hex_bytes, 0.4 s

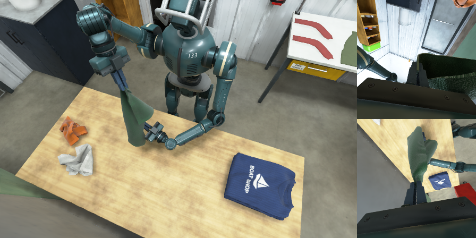R -209 490 393, 16 94 -31, 61 15 78, 4. L -235 864 440, -80 -24 54, -56 0 -83, 3. Base. Camera 1936, -2 88 47, 100 3 0

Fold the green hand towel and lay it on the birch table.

800800800800800800FFF800800800800800800FFF800800800
